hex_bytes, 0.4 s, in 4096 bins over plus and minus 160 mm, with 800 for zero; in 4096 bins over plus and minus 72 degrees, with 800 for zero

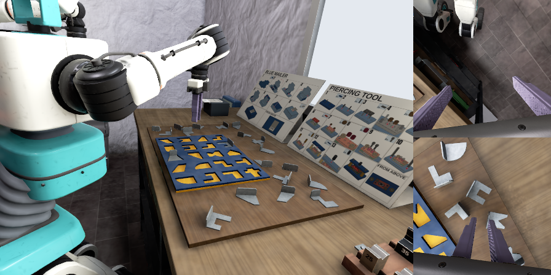R -24 285 951, -1 100 -1, 32 1 95, 24. L -480 169 926, 0 100 1, -98 0 21, 128. Base. Camera 350, 3 36 93, 100 -8 0

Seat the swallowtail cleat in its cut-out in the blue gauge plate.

81488A86E8087F7831CF2800800800800800800000800800800
